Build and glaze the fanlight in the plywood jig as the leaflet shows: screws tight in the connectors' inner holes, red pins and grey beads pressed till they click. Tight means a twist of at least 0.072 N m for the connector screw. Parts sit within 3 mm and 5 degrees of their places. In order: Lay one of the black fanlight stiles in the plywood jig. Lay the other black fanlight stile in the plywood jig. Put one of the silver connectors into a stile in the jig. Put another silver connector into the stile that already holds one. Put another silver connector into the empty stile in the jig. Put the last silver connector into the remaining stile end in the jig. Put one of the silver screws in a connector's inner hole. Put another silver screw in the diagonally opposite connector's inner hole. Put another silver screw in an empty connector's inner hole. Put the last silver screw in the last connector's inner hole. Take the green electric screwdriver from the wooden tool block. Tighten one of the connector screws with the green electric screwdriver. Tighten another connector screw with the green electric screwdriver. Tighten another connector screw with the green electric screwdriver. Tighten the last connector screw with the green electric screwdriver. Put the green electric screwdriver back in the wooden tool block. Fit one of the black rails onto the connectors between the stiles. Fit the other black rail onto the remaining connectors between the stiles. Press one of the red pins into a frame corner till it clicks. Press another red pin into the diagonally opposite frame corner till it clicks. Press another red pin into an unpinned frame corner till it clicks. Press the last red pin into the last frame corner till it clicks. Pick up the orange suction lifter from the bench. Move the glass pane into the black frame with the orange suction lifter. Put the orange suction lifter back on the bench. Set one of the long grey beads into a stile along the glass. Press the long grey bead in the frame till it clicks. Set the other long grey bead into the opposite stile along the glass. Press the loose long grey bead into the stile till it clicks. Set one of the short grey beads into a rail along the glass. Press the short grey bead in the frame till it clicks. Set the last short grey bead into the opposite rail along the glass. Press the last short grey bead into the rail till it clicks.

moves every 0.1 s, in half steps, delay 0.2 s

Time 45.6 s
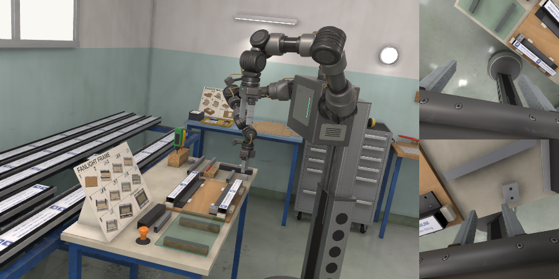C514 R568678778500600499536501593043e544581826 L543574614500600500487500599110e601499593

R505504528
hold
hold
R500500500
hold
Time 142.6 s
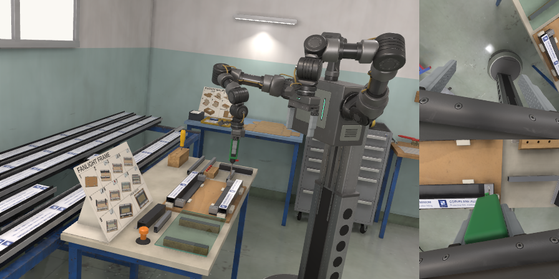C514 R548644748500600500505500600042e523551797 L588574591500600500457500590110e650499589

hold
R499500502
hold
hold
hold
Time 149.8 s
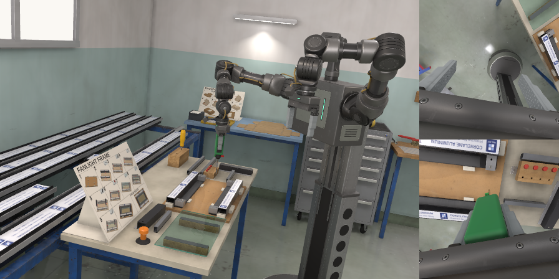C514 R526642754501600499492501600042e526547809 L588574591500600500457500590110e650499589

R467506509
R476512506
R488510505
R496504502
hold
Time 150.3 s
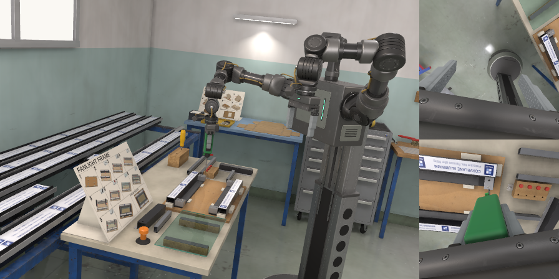C514 R514643757501600500492500600042e527548810 L588574591500600500457500590110e650499589

hold
hold
hold
hold
R501498498
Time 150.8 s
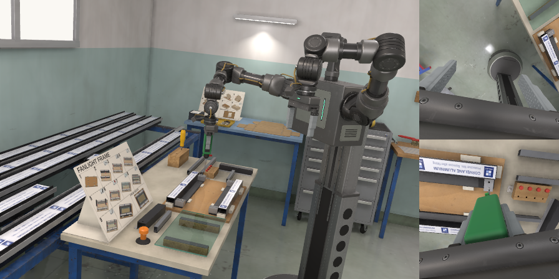C514 R513644757500600500492501600042e527548810 L588574591500600500457500590110e650499589

hold
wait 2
R501502498
R501508496
R500508497502498501500
hold
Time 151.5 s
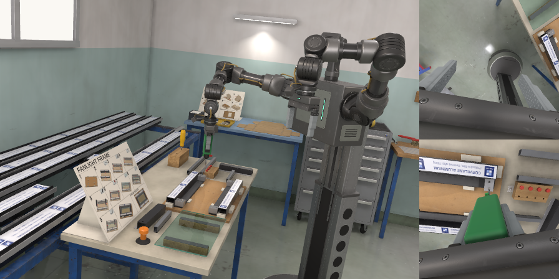C514 R513645757500600499492501600042e527548810 L588574591500600500457500590110e650499589

hold
R503496500
hold
R500500500
R500506500
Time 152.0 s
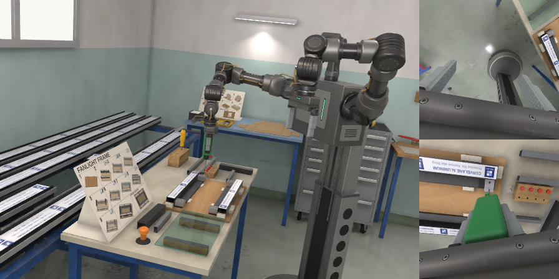C514 R513645757500600500491500600042e526549809 L588574591500600500457500590110e650499589

R500510500
R503512500
R502514501
hold
hold
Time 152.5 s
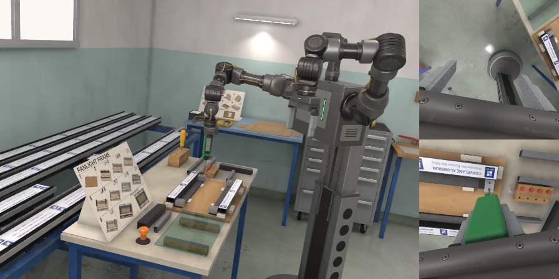C514 R513646756499600501491499600042e526549809 L589574591500600500457500590110e650499589

hold
hold
R502514501
hold
hold
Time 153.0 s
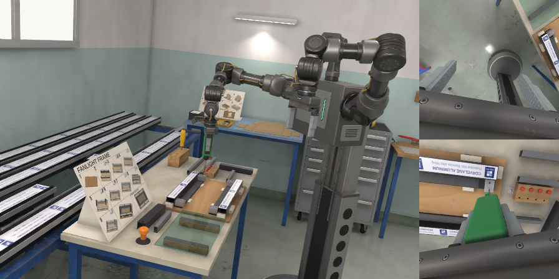C514 R513646756499600500491499600042e526550809 L588574591500600500457500590110e650499589

hold
hold
hold
hold
hold
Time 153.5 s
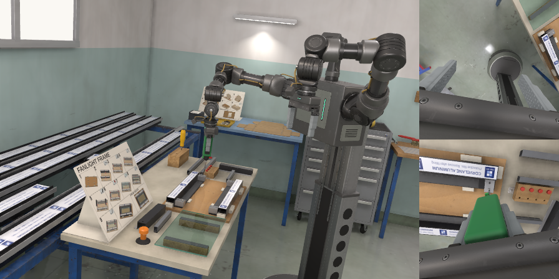C514 R513646756499600501491499600042e526550809 L588574591500600500457500590110e650499589

R502514501
hold
hold
hold
hold
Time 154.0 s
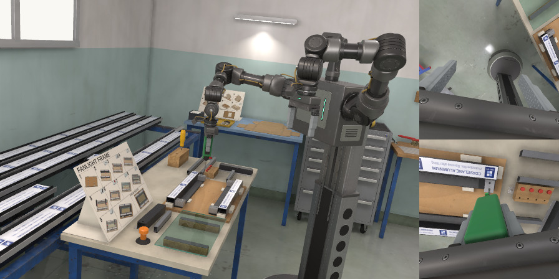C514 R513647756499600501491499600042e526550809 L589574591500600500457500590110e650499589

hold
hold
R499514502
hold
hold
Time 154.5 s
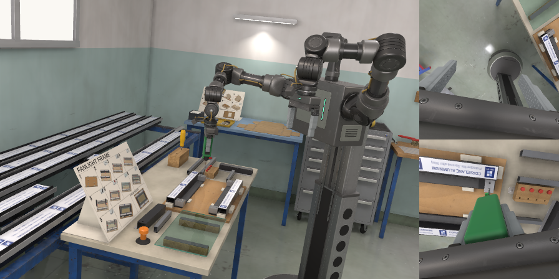C514 R513647756499600501491499600042e526550809 L588574591500600500457500590110e650499589

R502512501498502499500
hold
hold
hold
R500514503
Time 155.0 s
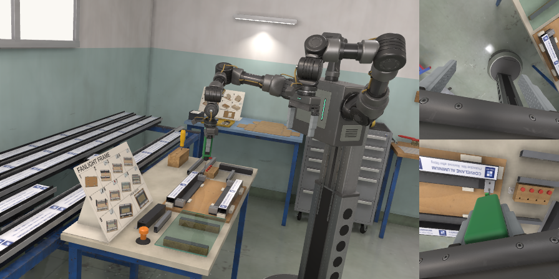C514 R513647756499600501490499600042e526550808 L588574591500600500457500590110e650499589

hold
hold
R500512503
hold
R500514503
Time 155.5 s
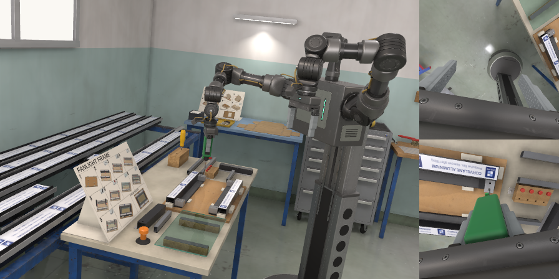C514 R513647756499600501488499599042e526550808 L589574591500600500457500590110e650499589

hold
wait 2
R499508504497494497500
R499504504495484496500
R497502503497484497500
hold
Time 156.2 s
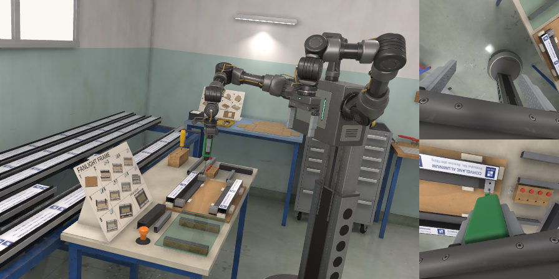C514 R513647756499600500486500599042e526550809 L588574591500600500457500590110e650499589

hold
hold
R500496500500498500500
R500490500
R500490500
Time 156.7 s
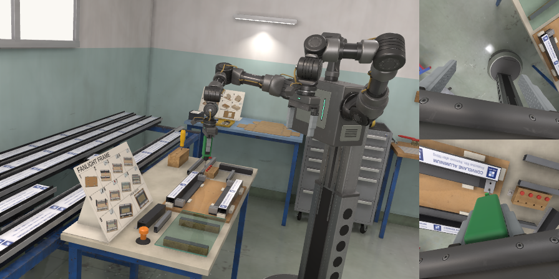C514 R513647757500600499479501598042e526550810 L588574591500600500457500590110e650499589

hold
hold
hold
hold
R500478503
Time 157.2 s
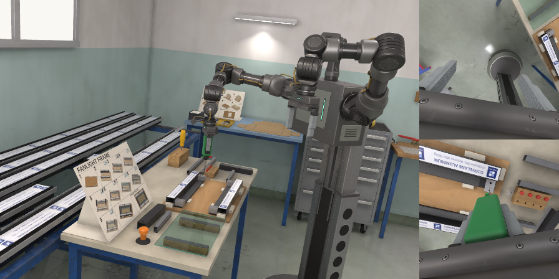C514 R513646757501600499478501598042e526549810 L588574591500600500457500590110e650499589

R495462509502502501500
R484458528502508501500
R473470551500512500500
R454480576500516500500
R444488594500518500500e528494554
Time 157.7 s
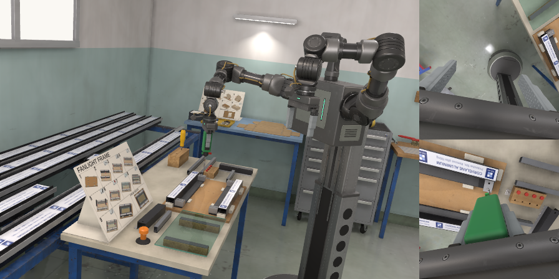C514 R512641759500600500480500598042e528547812 L588574591500600500457500590110e650499589

R438490602500520500500
R439488601500520500500
R439488601502520501500
R441488599502520501500
R439488601502520501500
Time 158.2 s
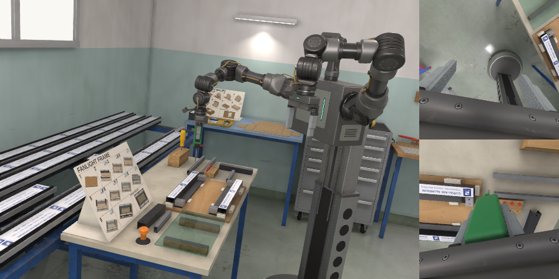C514 R498637782501600499496501600042e534546825 L588574591500600500457500590110e650499589

R440490603502522501500
R439492601502522501500e497498495
R441494599502520501500e485496477
R445494587502518501500e482502472
R455498572502514501500
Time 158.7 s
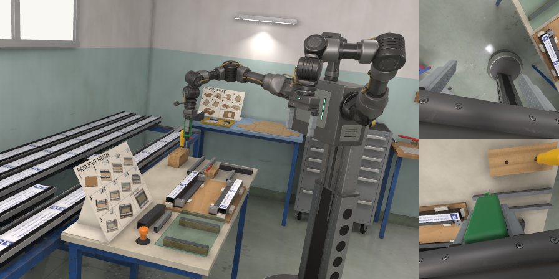C514 R482635807501600499515501599042e536547829 L588574591500600500457500590110e650499589

R469508550502510501500
R480518530502506501500
R491514514
hold
hold
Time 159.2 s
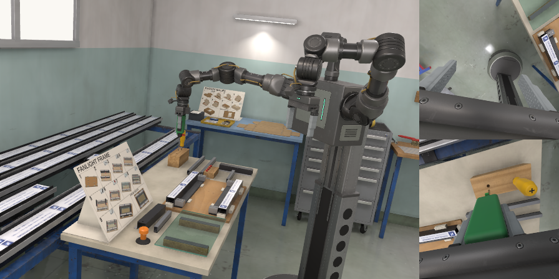C514 R472637824500600499526501597042e532550822 L588574591500600500457500590110e650499589

R501496498
hold
R498502496
R495510493501500498500
R495518493
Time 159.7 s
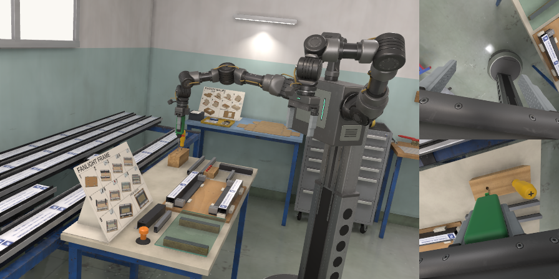C514 R472638824500600500526500597042e531551822 L588574591500600500457500590110e650499589

R497520495
R500516497
R501506498
hold
hold
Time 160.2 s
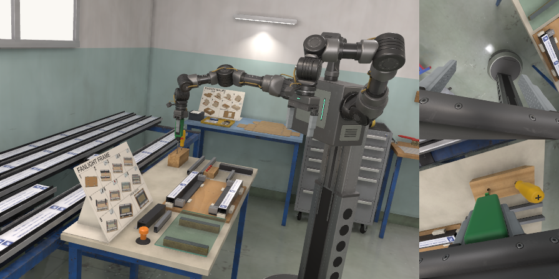C514 R471642823501600500526500597042e530554819 L588574591500600500457500590110e650499589

hold
R501516498
R501536498
R502550501
R502550501
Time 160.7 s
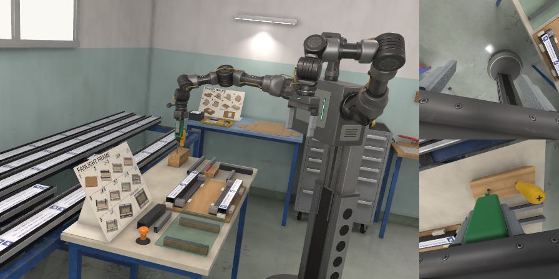C514 R471643823500600500526500597042e530555819 L588574591500600500457500590110e650499589

R503544500
R503534500
R503516500
hold
R503498500
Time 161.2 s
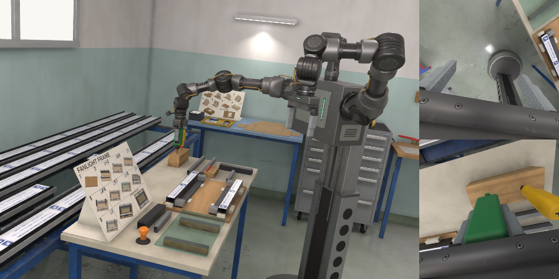C514 R471656823500600500526500597042e529562817 L588574591500600500457500590110e650499589

hold
hold
R503500500500500500516
hold
hold
hold
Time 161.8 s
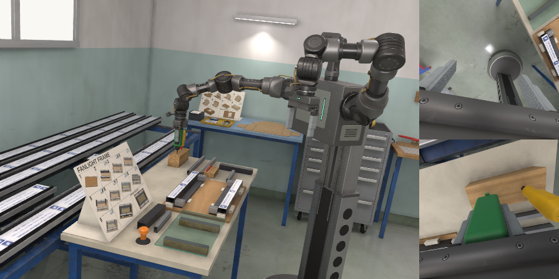C514 R471656823500600500526500596043e529563817 L588574591500600500457500590110e650499589

hold
hold
R500486500
R500462500
R500432500
R501406498
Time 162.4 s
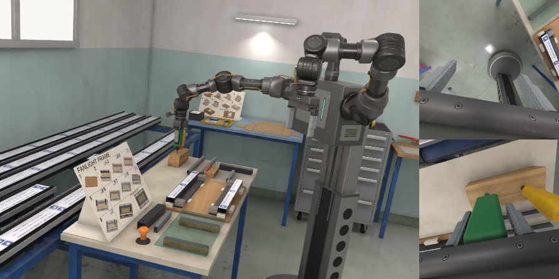C514 R471656823500600500526500597058e529562817 L588574591500600500457500590110e650499589

R508400494
R521408484
R541432469498500499500
R565454450
R584470437
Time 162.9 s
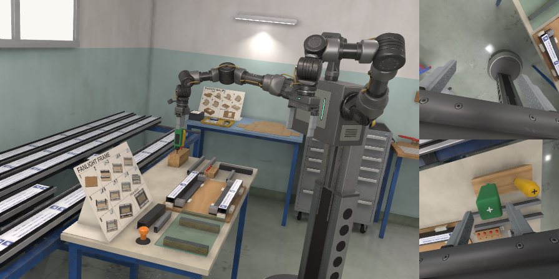C514 R473635822500600500526500596058e532549823 L588574591500600500457500590110e650499589

R592476431500498500500e540486552
R592478428e533484538
R594480425e527482527
R594480425500500497500e519486518
R596482426e512488510
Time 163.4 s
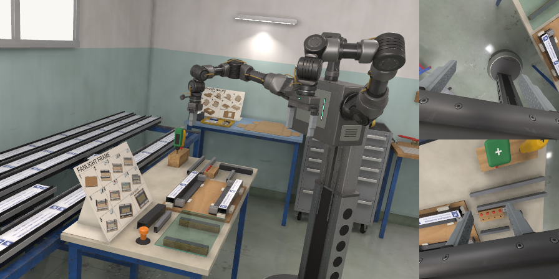C514 R492626807499600500525500597058e543544837 L588574591500600500457500590110e650499589

R590482430e504488501
R582482436e499476492
R568486447e498472490
R552490460
R535494474
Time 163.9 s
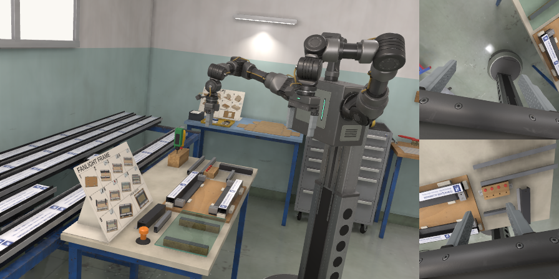C514 R515621789499600500525500597058e546540839 L588574591500600500457500590110e650499589

hold
hold
R500502500498498499500
hold
hold
